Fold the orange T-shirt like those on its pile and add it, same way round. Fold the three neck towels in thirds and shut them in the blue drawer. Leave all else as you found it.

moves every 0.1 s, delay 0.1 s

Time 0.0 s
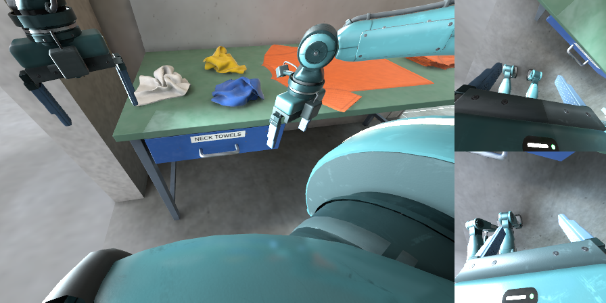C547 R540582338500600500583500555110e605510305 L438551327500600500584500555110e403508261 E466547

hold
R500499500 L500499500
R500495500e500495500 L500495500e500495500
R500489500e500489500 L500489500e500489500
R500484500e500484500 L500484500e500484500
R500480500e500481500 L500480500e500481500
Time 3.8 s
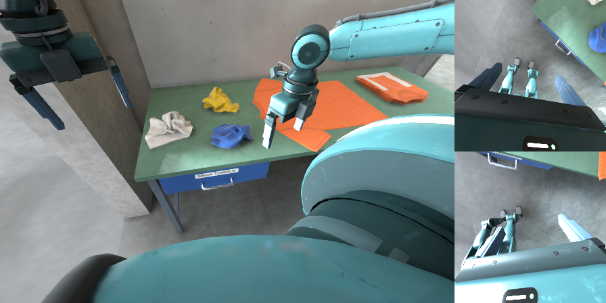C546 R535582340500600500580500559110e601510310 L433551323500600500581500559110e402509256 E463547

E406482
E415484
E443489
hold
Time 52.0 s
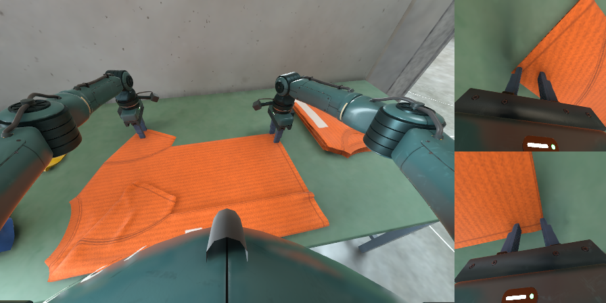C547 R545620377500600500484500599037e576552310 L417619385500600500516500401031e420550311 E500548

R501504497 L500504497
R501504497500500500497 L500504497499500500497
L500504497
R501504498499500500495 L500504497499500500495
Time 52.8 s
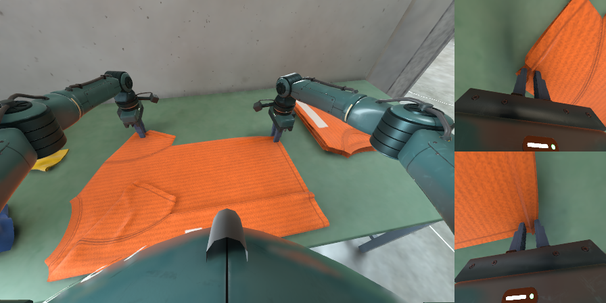C547 R545620375500600501484499599018e579552309 L417619383500600501516501401015e414550309 E500548

R501504497 L500504497
R501504497499500500496 L500504497499500500497
R501504497 L500504497
R501504497500500499497 L500504497500500500497
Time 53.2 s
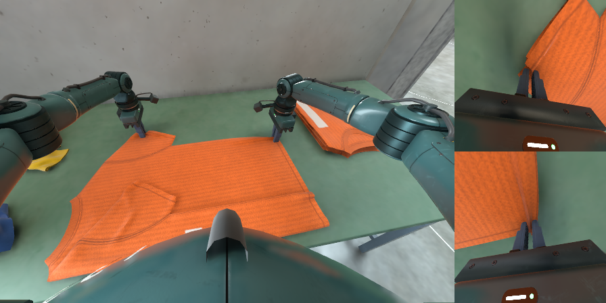C547 R546620374499600500484500599010e580552308 L418619382500600500516500401008e413549309 E500548

R501504497 L500504497
R501504497 L500504497
R501504497 L500504497
R501504497
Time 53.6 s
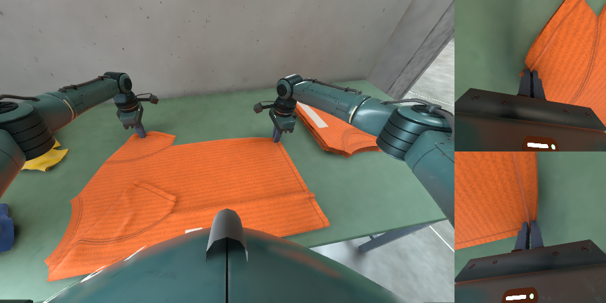C547 R546620373500600501484499599006e581552308 L418619381500600501516501401003e410549308 E500548

hold
hold
R501505499
hold
R501505499499500500500
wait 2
R501501499 L499500498
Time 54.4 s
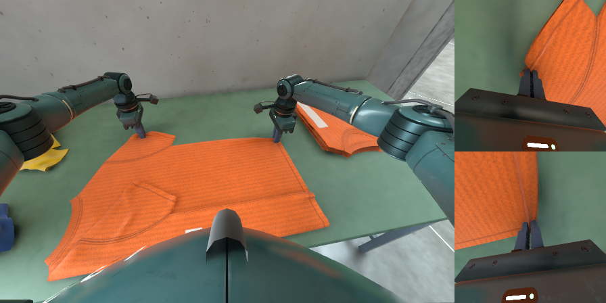C547 R546620373500600501484499599006e582552308 L418619381500600501516501401003e410549308 E500548

R501498498500501500500 L499496497500501501500
R501493498501501501500 L500489497
R501489499503501501500 L501482497501501501500
R501488499504501501500 L501477496503501501500
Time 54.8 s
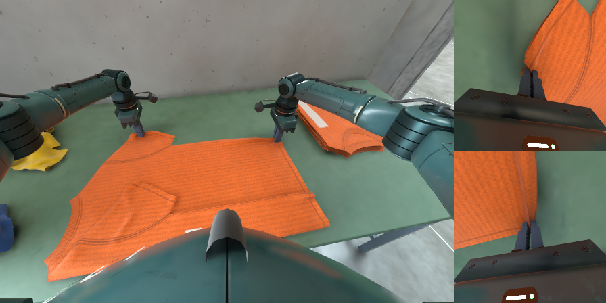C547 R546617372499600503485497599005e585551307 L418615380499600502515502401003e406546306 E500548

R501489498505501501500 L501474494504501501500
R501490497506502501500 L501473492504502500500
R501491497506502501500 L502473490504502500500
R501492497506502501500 L502475489505501501500
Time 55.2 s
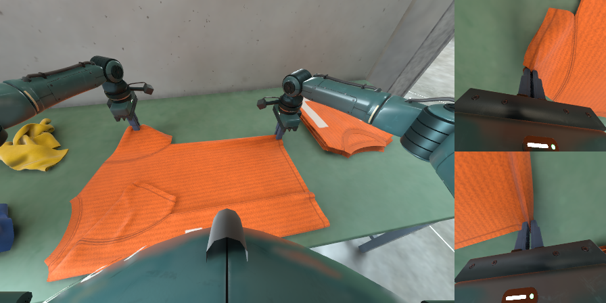C547 R546613371498599510487490599005e590550305 L418605377498600507513507401003e399542302 E500548

R501492495506501501500 L503476486505501501500
R501492494506501501500 L503477484504502501500
R501492494506502501500 L503478482504502501500e483487484
R501493494506502502500 L503480481504502501500
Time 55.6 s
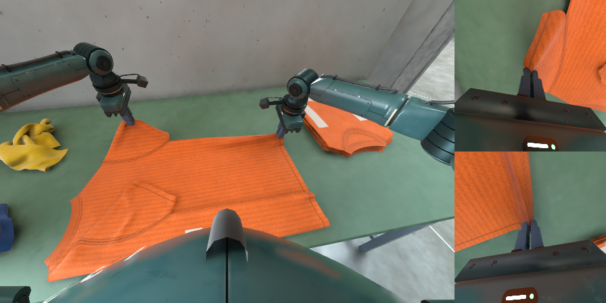C547 R547609368497598520490480597005e598548300 L420593369497599515510516402003e388535294 E500548

R501494493505501502500 L504482480504501500500
R502494492505501501500 L504484479503501501500
R502495492505501501500 L504485478503502501500
R502496493505501501500 L504488479503502501500
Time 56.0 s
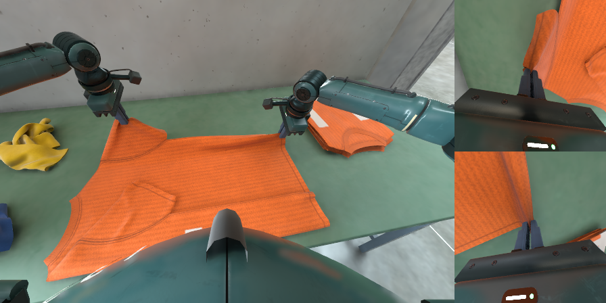C547 R547606365495596528492471595005e603547296 L421585360496598521508522403003e381532286 E500548

R501497494504501501500 L503491482503501500500
R500498496 L502493488502500500500
R500499497501501501500 L502495491
L501498495500500500500
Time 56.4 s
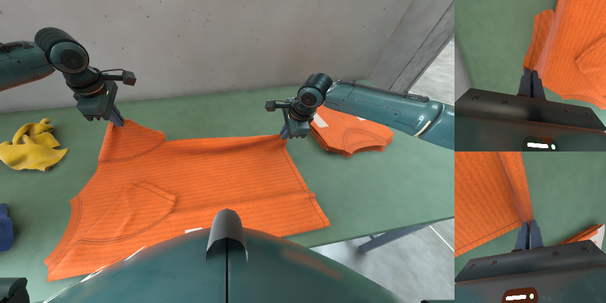C547 R548605363495595532493468594005e606547295 L422582355495597525507525403003e378532282 E500548

R500500499501500500500
hold
hold
hold
B497497503
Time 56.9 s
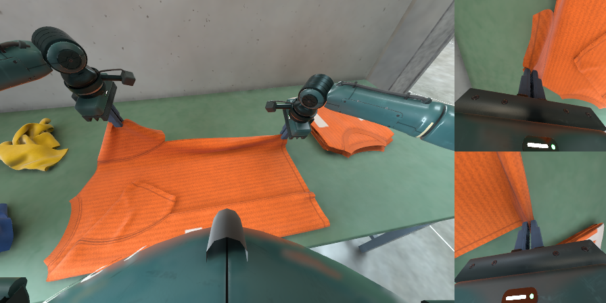C547 R548605362494594533494467594005e606547294 L422582354496597525507525403003e378532281 E500548

B491490510
B485482517
B480475523
B477471528
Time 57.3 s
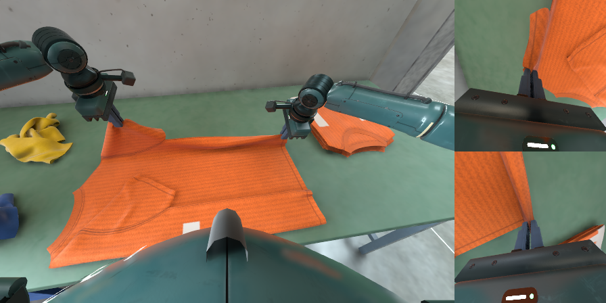C547 R548605362494594533494467594005e606547294 L422582354496597524507525403003e377532284 E500548

L501500500 B475468531
B475468531
B476470529
B479475524
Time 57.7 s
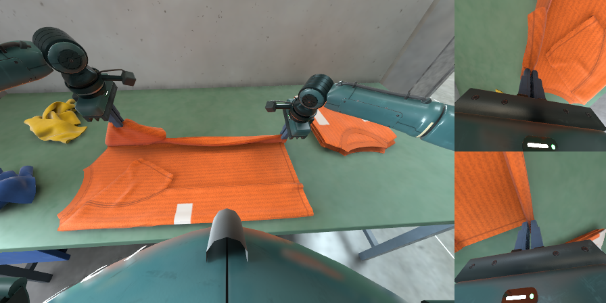C547 R548605362494594533494467594005e605547294 L422582354496597525507525403003e377532284 E500548

B485482517
B492490511
L499501501
R500500501
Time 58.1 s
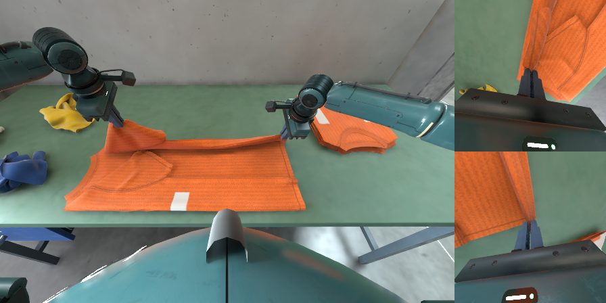C547 R547605363494594533494467594005e606547294 L422582354495597525507525403003e377532282 E500548

hold
hold
hold
hold
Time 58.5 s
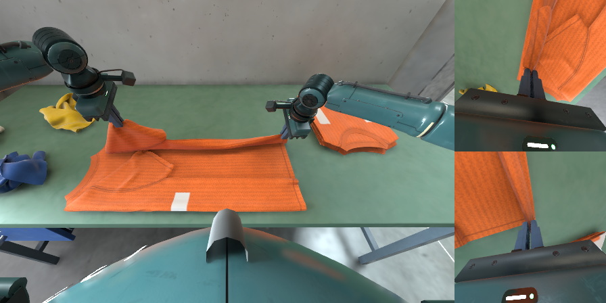C547 R548605363494594533494467594005e606547294 L422582354496597525507525403003e378532282 E500548

hold
hold
R500500499501501500500 L500500496501501500500
R500500498503501500500 L500500492503501500500
R501501496504502499500 L500501488505502499500
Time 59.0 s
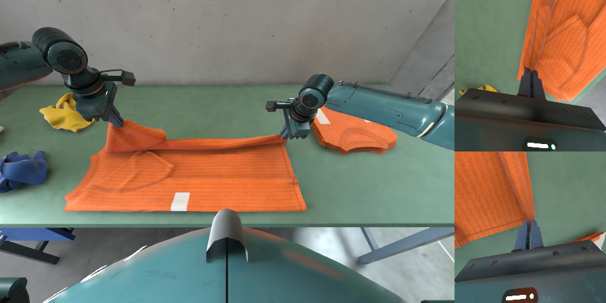C547 R548605362495594534495466594005e607547293 L422582353496597526506526404003e376532280 E500548

R501501495506503499500 L501502484506503499500
R500501493507504499500 L501504479507504499500
R500501492508505498500 L500505477508504499500
R501502492509504498500 L500508476509504499500
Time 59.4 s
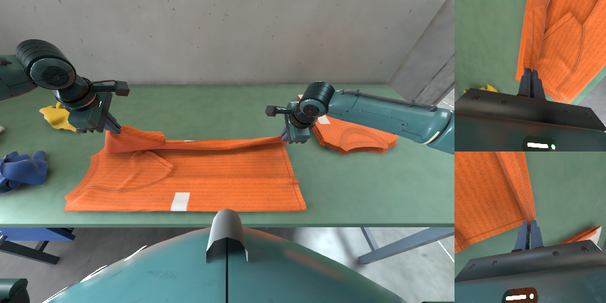C547 R548605360498590543499457590005e609548291 L422583345499594535502535406003e371534269 E500548

R501504493509502499500 L500511477508503500500
R501505493507501500500 L501515478507501500500
R500507493506501500500 L501518480506500500500
R500507494506500499500 L500520483506500499500
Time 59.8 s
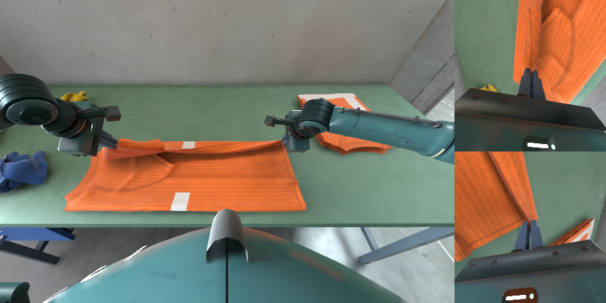C547 R548607357500585553501447584005e612551288 L422589335500589546499546411003e366537258 E500548

R500508494506500499500 L500521485506500499500
R500508495507500500500 L500523486506500500500
R500509496507500500500 L500524488506500500500
R500509497506500500500 L501525490506500500500
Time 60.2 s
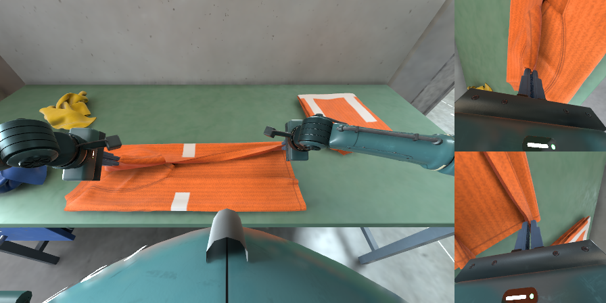C547 R548610354501579562501438579005e613554286 L422599329500584554499554416003e365540251 E500548

R500509497505500500500 L500525491506500500500
R500508497505500500500 L501523492505501500500
R500508498504500500500 L500520494504500500500
R501506499504500500500 L500517497503500500500
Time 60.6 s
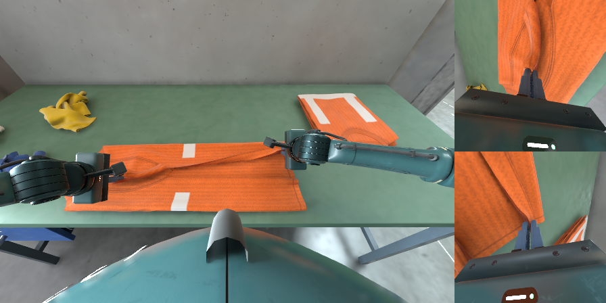C547 R548613353501574567501433574005e614556284 L422608326501580560499560420003e365541249 E500548

R501505499503500500500 L500514498503500500500
R500504500502500500500 L500510499
R500503500 L500507499501500500500
R500502500 L500505500
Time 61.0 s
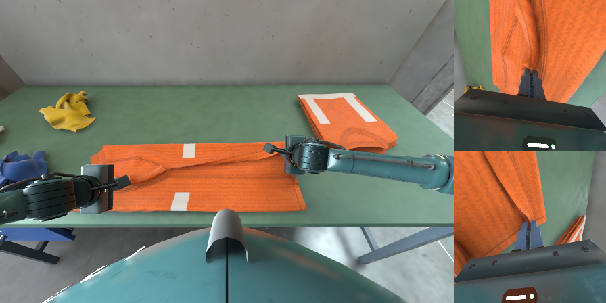C547 R548616353501571570501430571005e614559283 L422614325501577564499564423003e365543250 E500548

hold
hold
hold
hold
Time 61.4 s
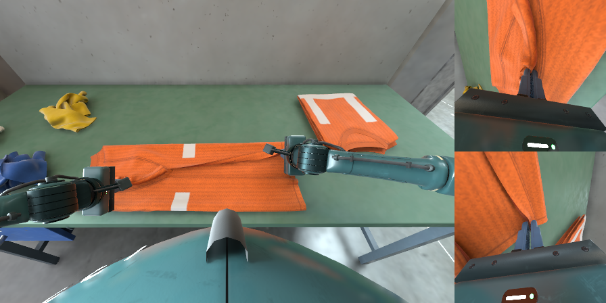C547 R548616353501571570501430571005e614559283 L422615324501577564499564423003e365543250 E500548

hold
L499499501
hold
hold
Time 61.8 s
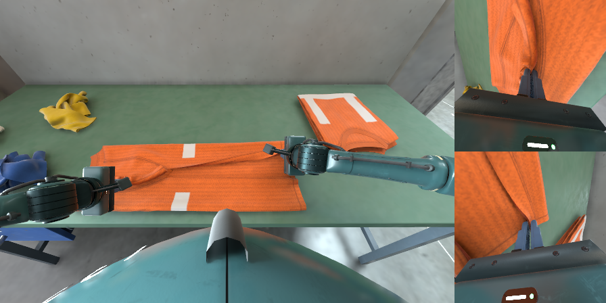C547 R548616353501571570501430571005e614559283 L422615325501577564499564423003e365543250 E500548

hold
R500499500 L499499500497500500504
R500498500500500500511 L499498501493500500511
R500497500499500500500 L500497502489500500500
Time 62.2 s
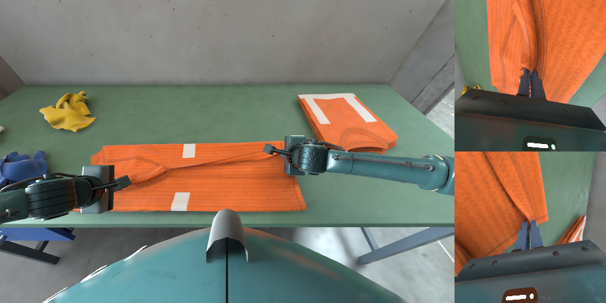C547 R548616353501571570501430571006e614558283 L422615325501580560499560420013e365542251 E500548

R500496499498500500516 L501497503486500500510
R500496498498500500500 L500498504484500500500
R500496498498500500500 L500499504484499500506e505496522
R500497496497500500500 L501501504484498500500e506494525
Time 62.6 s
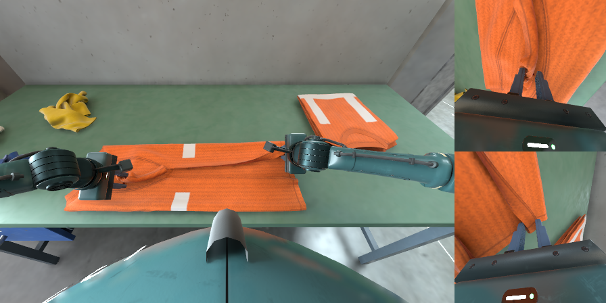C547 R548614352501573568501432573022e614557283 L422614326500591541500541409028e367541258 E500548

R500498493497500500500 L500502505484497500506e507496525
R500498490497500500500 L500503505484496499500
R500497489497500500500 L501503505484496499500
R500497489497500500500 L501502505484496499500
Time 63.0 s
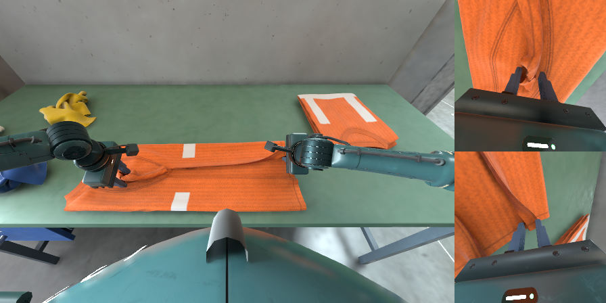C547 R548613348501576565501435576022e615556283 L422614329500598517505517402034e370540269 E500548

R500498491496499500500 L501502503485496499507
R499495491493498499500 L503502497490496499500
R500491491491498498505e500488504 L505502491495495500500
R500490492491498498500e499487505 L505502486498495500500
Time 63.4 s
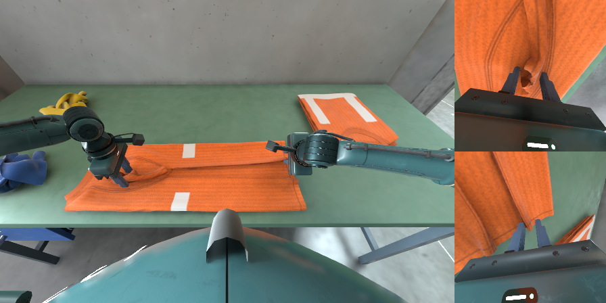C547 R548610344501582557498443582023e616553283 L424615328500600501512501401041e373541274 E500548

R500490494492498499500 L506502483499496500500
R500490496493498499500 L506501482500497500500
R500490497494498499500 L506501482500497500500
R499490498493498499500 L506501482500497500500
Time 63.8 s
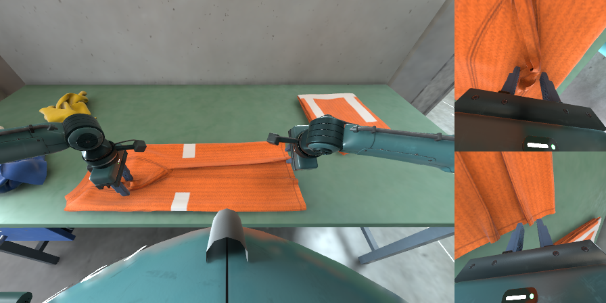C547 R548607342500587549495451587027e616550284 L426616321500600501516501401041e372541272 E500548

R499490498493497499506 L507500482500497500500
R499489499492495498500 L507500482500496500500
R500489500491493497500 L507500482499495500500
R499490502491491498500 L507501482499496500500
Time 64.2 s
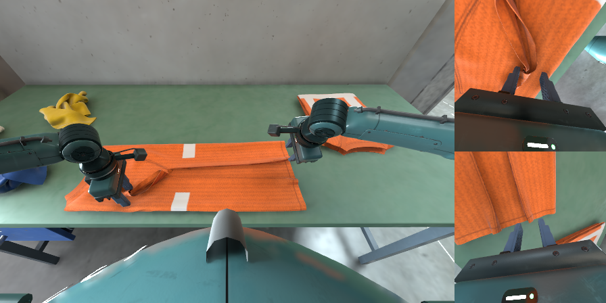C547 R548602341500593537487463592033e614546286 L429616312500600501523501403041e370541269 E500548

R499490502491491498500 L508500482500496500500
R500490502492492498500 L508500482500495500500
R500490503492492497500 L507500483500495500500
R500492504493493498500 L507500485500496499500
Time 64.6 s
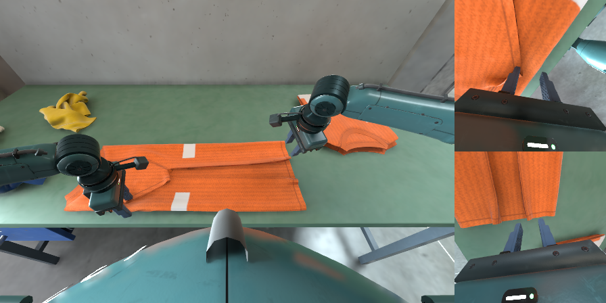C547 R548598342499596527475474593033e613543288 L432616305499600501529501404041e370542267 E500548

R500492504494495498509 L506500487500497499500
R500494503495496499500 L504500491500498500500
R499496502497497499500 L503500494
L502500496
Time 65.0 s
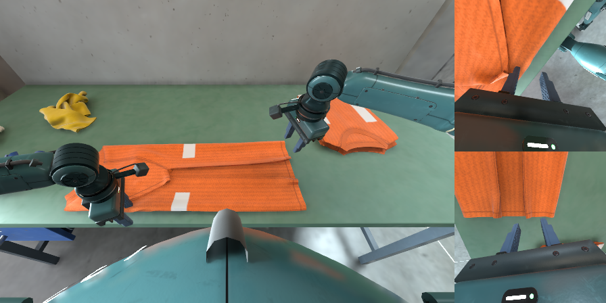C547 R548595344500598518467483593042e610541292 L434616300500600501533501405041e369542266 E500548

hold
R501500500500500500500
hold
hold
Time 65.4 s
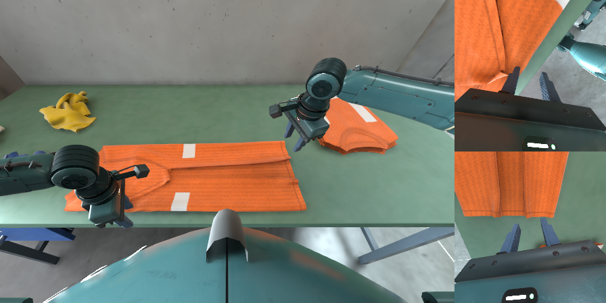C547 R548595344500598518467483593042e610541292 L434616299500600501532501405041e369542266 E500548

hold
R500500502499498500500 L502496502500498500500
R500500504497496500500 L504491503500496500500
R499500506495494499500 L508485504499494500500
R499500507494491499500 L512481506499493500500e504491514
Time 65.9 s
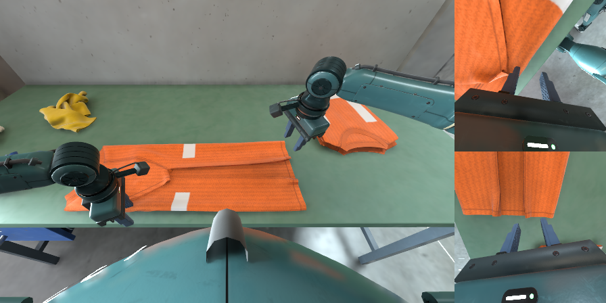C547 R548595345500599516464485592042e609541292 L435614300500600501535501406041e370542267 E500548

R500500509493489499500e490496509 L516478507500491500500e509491519
R500500510492487499500 L522477508500489500500
R500500510493486499500 L527482508499488500500
R500501511494486500500 L531488509499487500500
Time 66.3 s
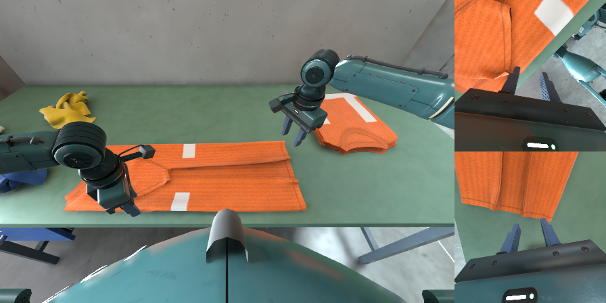C547 R548595349500600504447497585042e603540297 L444604303500600500550500413041e375539278 E500548

R500501510497486500500 L537491508500486500500
R500502510500486500500 L542493508500486500500
R500503509500487500500 L545494507500486499500e536497539
R500503508500488500500 L545496507500487499500e538496535
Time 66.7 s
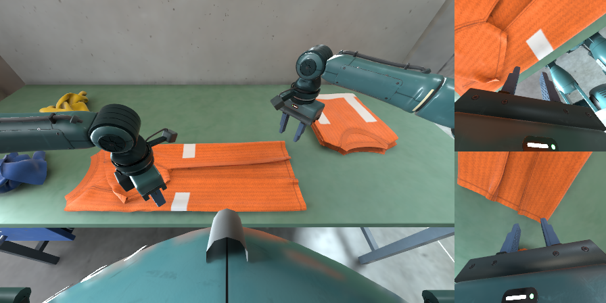C547 R548595353500600500432500573042e601540299 L458600306499600500565500424041e385538291 E500548

R500503507500488500500 L545496507501488500500
R501504507501488500500 L546497506500488500500
R500504506501489500500 L545497505500488499500
R500504505500489500500 L545498505500489499500
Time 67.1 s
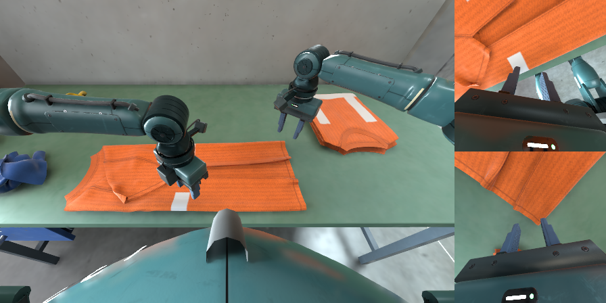C547 R548597357500600500418500558042e598541301 L481598309499600499579500439041e408538308 E500548

R500504505500489500500 L545498505500489500500
R500505505500489500503 L546498505500488500503
R500505504500488500500 L546499504501487499500e544499511
R500505503500487500500 L544500503501487499500e543497508
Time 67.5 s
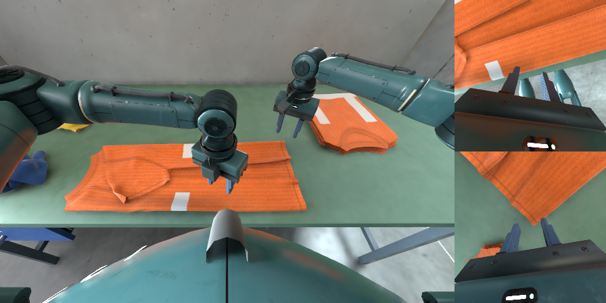C547 R548599359500600500410500543045e597542302 L501598311499600499589500455044e428538314 E500548

R500506503500488500500e498500501 L544501503500488499500
R500507503500489500500e498499501 L546504503500488500500
R500507503501489500500 L545507503500488500500
R500509502500489500500 L544510502501488499500
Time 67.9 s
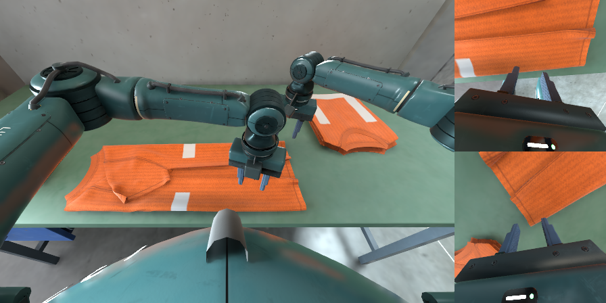C547 R548602360500600500404500528045e596542302 L518598312499600499595500470044e443538315 E500548

R500510502500489500500 L544513502501488499500
R500511501500489500500 L541516502500488500500
R500510501500490500500 L536515502500489500500
R500508501500492500500 L529514501501491499500
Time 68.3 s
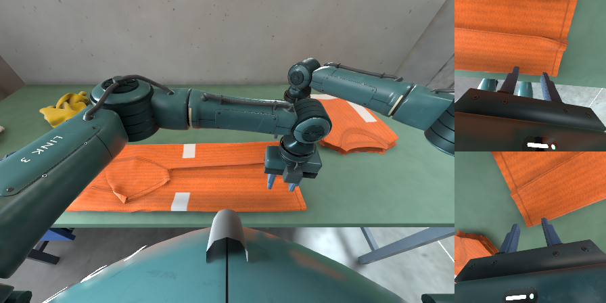C547 R548606361500600500400500509045e595545303 L539605312499600499600501491044e466544311 E500548

R500506500500494500500 L521511501501494499500
R500505500500496500500 L515508501500496499500
L508504501
R500501500 L502501500501499500500
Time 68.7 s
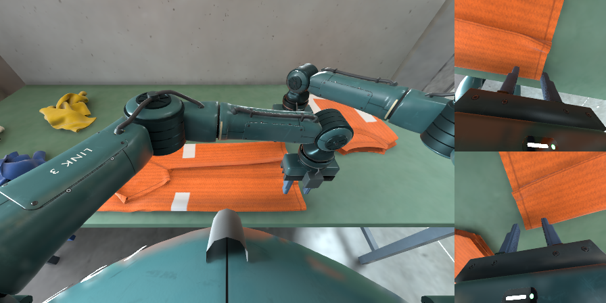C547 R548609361500600500400500501045e594546303 L547609312500600499600500499044e473546308 E500548

L500500500
L500500500500500500500
hold
hold
